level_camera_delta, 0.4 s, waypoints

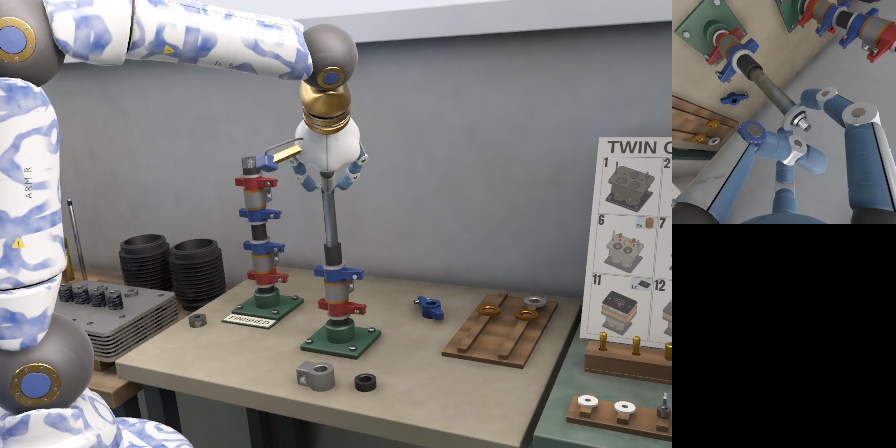R -31 234 976, -6 77 63, 5 -63 77, 39, tips 0 29 102, 26 12 148, -21 13 147. Base. Camera 1268, -2 28 96, 100 9 0

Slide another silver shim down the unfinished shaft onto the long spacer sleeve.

R500545500500500500485t500500500i493499498m507499498 B500500500
